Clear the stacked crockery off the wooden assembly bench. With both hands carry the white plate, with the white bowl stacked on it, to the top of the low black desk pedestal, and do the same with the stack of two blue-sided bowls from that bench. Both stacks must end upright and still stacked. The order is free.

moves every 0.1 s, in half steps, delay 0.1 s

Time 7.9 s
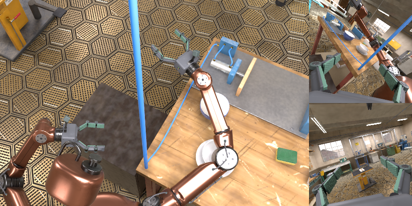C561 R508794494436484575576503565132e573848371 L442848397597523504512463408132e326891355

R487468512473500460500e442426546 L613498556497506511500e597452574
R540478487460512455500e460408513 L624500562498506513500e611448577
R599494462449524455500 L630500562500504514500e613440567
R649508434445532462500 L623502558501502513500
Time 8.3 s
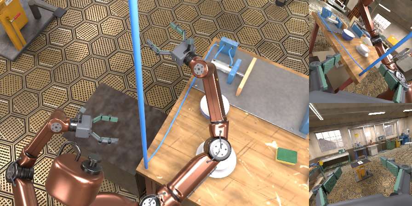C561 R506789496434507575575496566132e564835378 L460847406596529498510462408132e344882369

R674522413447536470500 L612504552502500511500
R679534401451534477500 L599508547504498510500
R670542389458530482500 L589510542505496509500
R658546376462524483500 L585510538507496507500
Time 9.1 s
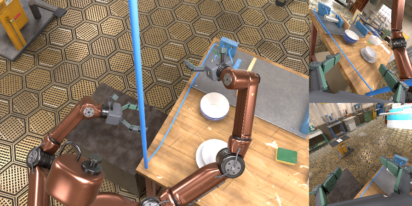C561 R551799468462551577590500545132e576827356 L488850419592538499513466407132e366871377

R600584343477488478500 L592528534514490509500
R588602349479478478500e539524375 L595536534518488510500
R581620361481470480500 L597544536519486512500
R579640385482466484500 L597550533521484511500
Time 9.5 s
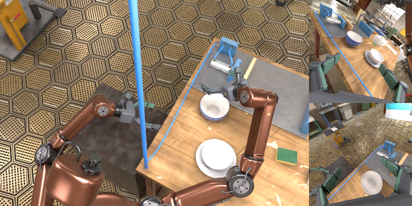C561 R568811445466563570588495547132e583830337 L501854424590543505519472406132e377866379

R579658412482464490500 L594556533521484511500
R580672439485466495500 L587556528522486509500
R582678461486472500500e510530464 L577554526524488508500
R584680476487480501500e508530479 L569552521522488506500
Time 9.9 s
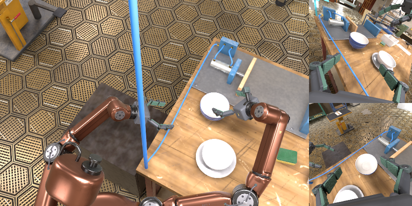C561 R582837429459572556577494563132e587835320 L517863430586547518527485405132e391863378

R584674481489486502500e507530490 L559548516522490506500
R575654484490492501500e506524497 L549540511520492503500
R563628485493496501500 L537532507517494503500
R543586487494498500500 L524520505
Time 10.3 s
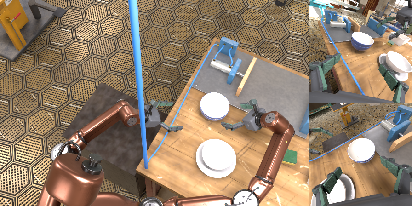C561 R593860427454574549572499569132e588839320 L526869433584547526532495405132e396863378

R523548492
hold
hold
hold
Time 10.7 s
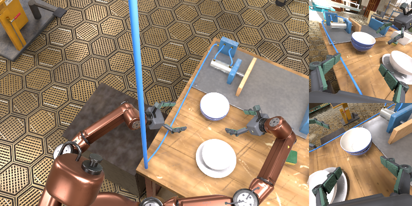C561 R598871426453575547571501570132e588840320 L529872433583547529533500406132e398863377

hold
hold
hold
hold
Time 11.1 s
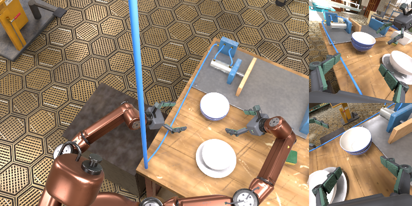C561 R598871426454575547571500570132e588840320 L529872433583547530533500406132e398863377

R499496499 L497498497
hold
hold
hold
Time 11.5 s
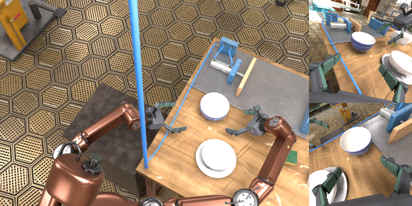C561 R598871426454575547571500570132e588840320 L529872433583547529533500406132e398863377

R497498500
hold
hold
R498504510501492499500 L500498497500498500500
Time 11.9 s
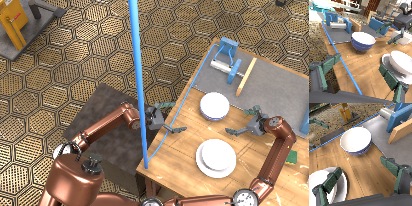C561 R598871426454575547571500570132e588840320 L529872433583547530533500406132e398863377

R496510523501484499500 L502498493500494500500
R495516538500476500500 L503498492499492501500
R491522549500468500500 L503500489500490503500
R487524553500464500500 L503500489498488504500
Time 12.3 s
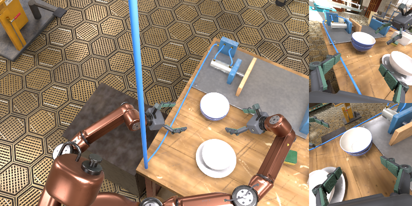C561 R598872428451575544567500574132e588840324 L529872433583547531535500406132e397862377

R483526557500462500500 L503500486500488503500
R478526556501462499500 L503500489500490503500
R471528554500464497478 L502498490500492503500
R466528548500466497500 L500498494
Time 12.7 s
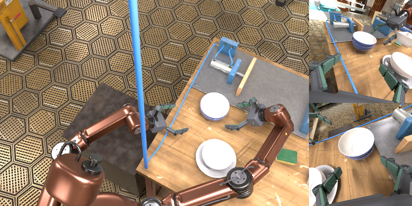C561 R595876437442575532549501587132e583837347 L530872431580548536541500409132e397857377

R463528543500468497500
R466526534501474499500
R471520525500480500500
R474514511500488500500 L504502502
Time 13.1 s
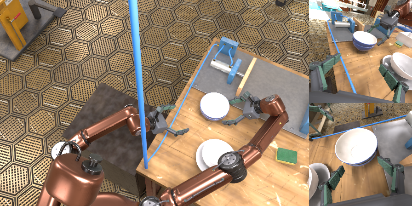C561 R591880443439576523536500593113e578838358 L530872430579549538543500410132e397856377

R473506501 L508504503
R466502493 L517510506
R458498487 L521514508
R454496483 L527518511
